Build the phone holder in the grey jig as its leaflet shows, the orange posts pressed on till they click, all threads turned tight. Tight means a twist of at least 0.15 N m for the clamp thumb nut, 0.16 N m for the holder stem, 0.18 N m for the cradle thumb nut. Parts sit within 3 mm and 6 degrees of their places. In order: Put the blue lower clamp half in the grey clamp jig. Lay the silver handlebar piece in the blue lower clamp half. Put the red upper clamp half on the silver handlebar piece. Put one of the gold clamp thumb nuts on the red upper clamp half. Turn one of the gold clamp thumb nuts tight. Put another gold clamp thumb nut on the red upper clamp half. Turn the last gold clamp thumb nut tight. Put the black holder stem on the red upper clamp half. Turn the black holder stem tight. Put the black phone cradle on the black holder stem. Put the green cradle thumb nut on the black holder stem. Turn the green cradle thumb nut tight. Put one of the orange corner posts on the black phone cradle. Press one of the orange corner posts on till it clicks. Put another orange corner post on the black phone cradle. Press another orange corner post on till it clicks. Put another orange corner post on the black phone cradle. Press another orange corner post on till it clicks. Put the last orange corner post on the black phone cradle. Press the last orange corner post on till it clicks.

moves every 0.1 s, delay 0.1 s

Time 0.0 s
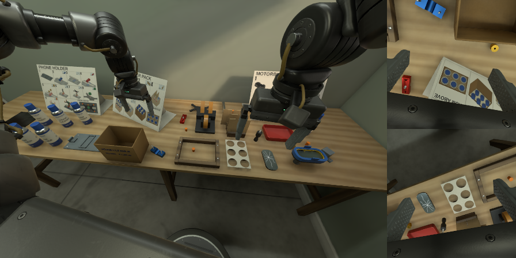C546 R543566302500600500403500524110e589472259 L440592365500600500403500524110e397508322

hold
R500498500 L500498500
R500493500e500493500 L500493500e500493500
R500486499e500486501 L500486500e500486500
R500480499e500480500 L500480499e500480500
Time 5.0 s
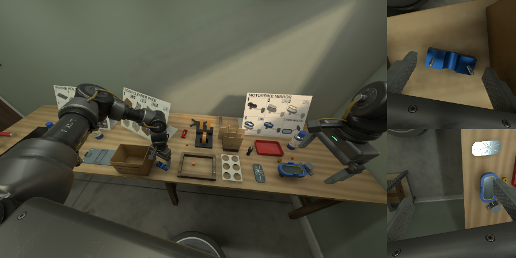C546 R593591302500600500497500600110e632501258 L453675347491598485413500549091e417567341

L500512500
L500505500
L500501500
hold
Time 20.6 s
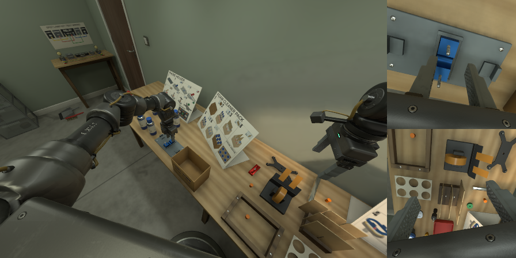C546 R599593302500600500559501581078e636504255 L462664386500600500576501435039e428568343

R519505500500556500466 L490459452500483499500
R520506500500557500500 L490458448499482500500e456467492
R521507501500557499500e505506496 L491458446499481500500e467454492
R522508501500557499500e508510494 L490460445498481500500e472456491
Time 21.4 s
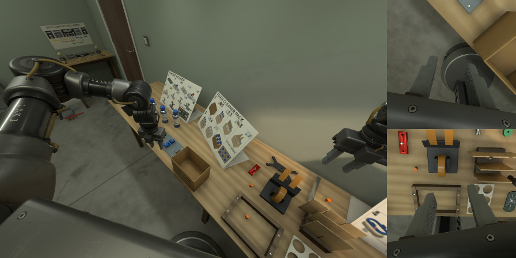C546 R617600303500600500572500430044e644513250 L454631344501600501598499482039e398538335

R520515501500556500500e508514496 L495480476498492501500e495479493
R521518501500557500500e508514496 L498487487499495500500
R520520501500557499500 L499495495499498500500
R520521501500557499500 L499499499
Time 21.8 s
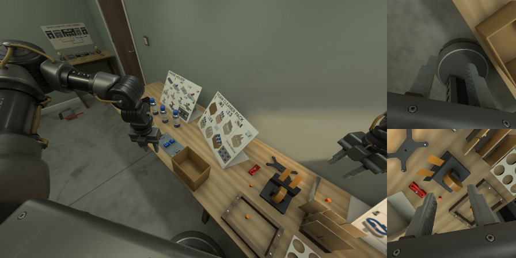C546 R625607303500600500495500400044e647520249 L452625337501600501599499490039e396532332

R520523501500557500500
R520526501500557500500e507518498
R520528501500557500500e506517499
R520530500500556500500e506519500
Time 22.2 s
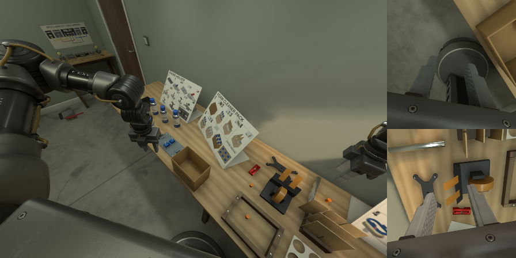C546 R634618303500600500421499439044e650528249 L452625337501600500599499490039e396532332

R519532501501556499500e506521500
R520535501500557499500e506525500
R520537501500557500500e506532500
R519540500500554500500e505533501
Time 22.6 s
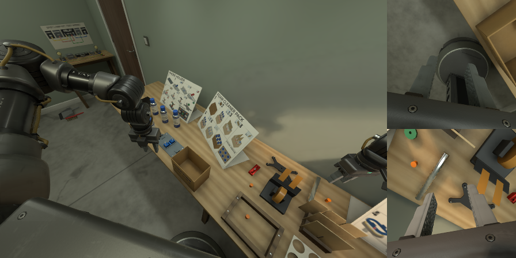C546 R643633304500600500402500519044e653540249 L452625337501600500599499490039e396532332

R517543501501548500500e503531502
R513545501501537500500e500532505
R508547500500525500500
R504547500501513499500
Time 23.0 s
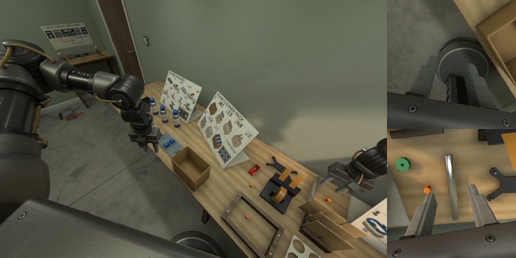C546 R649653304499600499428500569044e653553252 L452624337500600500599500490039e396532332

R501546500501505499500
R500541500
R499533500
R499522500
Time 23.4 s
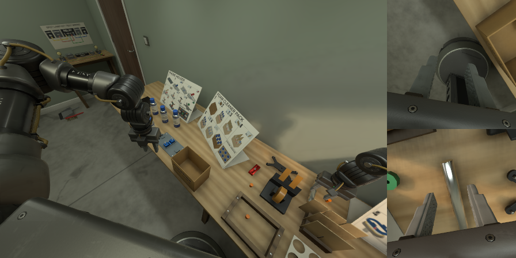C546 R649671304500600500431500572044e651563256 L452624337501600500599500490039e396532332

R500509500
hold
R499499500
R499500500
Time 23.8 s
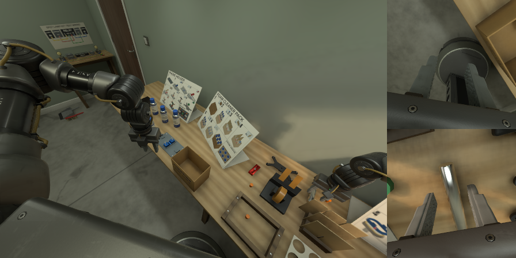C546 R649673304500600500431500572044e651565256 L452624337501600500599499490039e396532332

hold
hold
R503502503
R506505506
R507506507
